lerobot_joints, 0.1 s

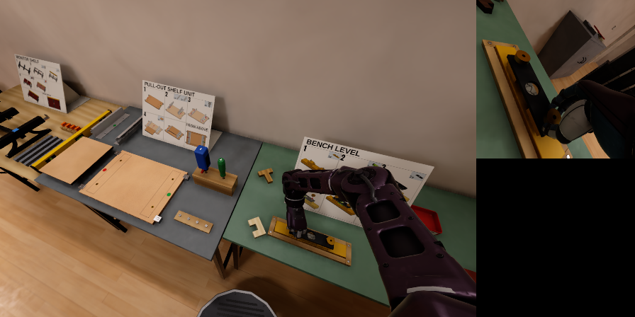R joints 69 16 -131 55 -64 76 18, 408 -166 884, 0 0 -100, -96 -26 0, 19, tips 14 23 104, 20 56 105, 4 55 104, -9 36 47, -18 35 42. Torso joints 869. Base. Camera 128 8 1585, 64 8 -77, 13 -99 0
{"j1.pos": 69.5, "j2.pos": 15.7, "j3.pos": -130.6, "j4.pos": 55.0, "j5.pos": -63.8, "j6.pos": 75.7, "j7.pos": 18.2, "grip.pos": 24, "thumb_x.pos": 14.0, "thumb_y.pos": 23.4, "thumb_z.pos": 103.9, "index_x.pos": 20.3, "index_y.pos": 55.6, "index_z.pos": 105.0, "middle_x.pos": 4.0, "middle_y.pos": 55.3, "middle_z.pos": 104.3, "ring_x.pos": -8.8, "ring_y.pos": 35.8, "ring_z.pos": 47.2, "little_x.pos": -18.4, "little_y.pos": 35.2, "little_z.pos": 42.3, "t1.pos": 868.7, "forward.pos": 0.0, "left.pos": 0.0, "turn_left.pos": 0.0}

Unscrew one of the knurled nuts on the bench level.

{"j1.pos": 72.7, "j2.pos": 11.6, "j3.pos": -137.3, "j4.pos": 65.1, "j5.pos": -78.4, "j6.pos": 73.8, "j7.pos": 7.3, "grip.pos": 6, "thumb_x.pos": 13.5, "thumb_y.pos": 43.9, "thumb_z.pos": 96.3, "index_x.pos": 18.1, "index_y.pos": 45.0, "index_z.pos": 101.8, "middle_x.pos": 4.4, "middle_y.pos": 47.6, "middle_z.pos": 101.3, "ring_x.pos": -9.0, "ring_y.pos": 36.0, "ring_z.pos": 47.1, "little_x.pos": -18.1, "little_y.pos": 35.2, "little_z.pos": 42.2, "t1.pos": 868.6, "forward.pos": 0.0, "left.pos": -0.2, "turn_left.pos": 0.0}
